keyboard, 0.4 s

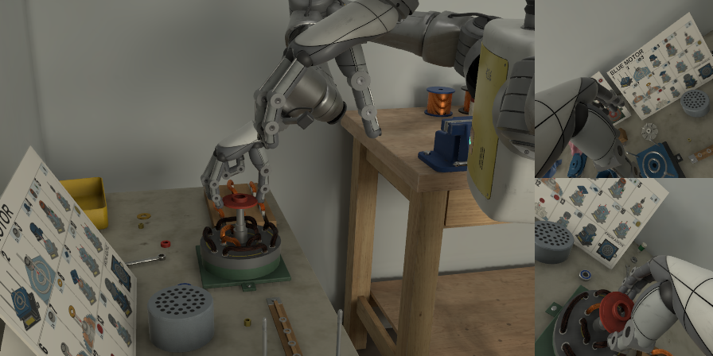R -51 430 1044, -1 100 0, -98 -1 -19, 59, tips 12 11 134, 26 87 135, 7 87 135, -11 45 62. L 60 191 669, 0 100 0, 97 0 24, 104, tips 9 10 133, 25 -112 135, 6 -113 135, -11 -113 131. Base. Camera 566, 0 35 94, 100 0 0

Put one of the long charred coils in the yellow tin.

R> a1 r9 x15 ring 0 1 -1
